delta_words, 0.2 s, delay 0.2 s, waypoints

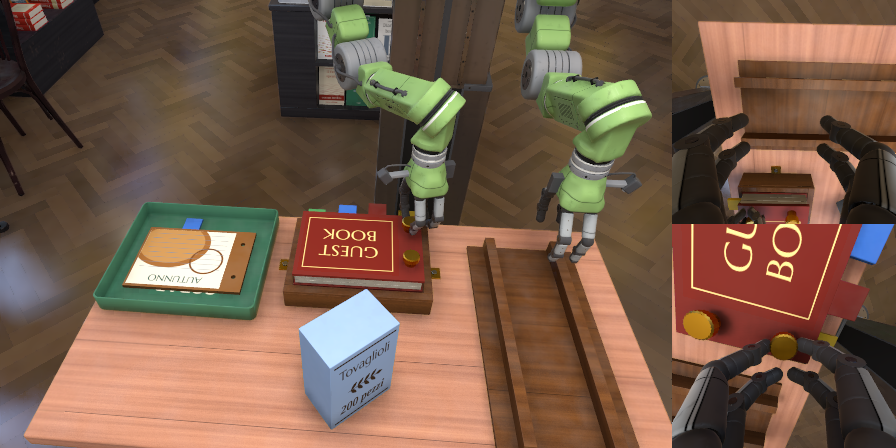R 162 672 708, 0 100 -1, -21 1 98, 25, tips 18 -20 147, 18 21 147, -18 11 144, -18 -9 144. L 394 625 618, 0 100 0, -8 0 -100, 79, tips 18 48 146, 18 -48 146, -18 -48 147, -18 48 146. Base. Camera 1609, 0 69 72, 100 0 0

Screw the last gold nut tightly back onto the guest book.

R left 1 down 2 near 8 cw 26 close 14t500508498i500490497m500499500r500500500 L right 1 open 1t500500500i500500500m500500500r500500500 B500500500
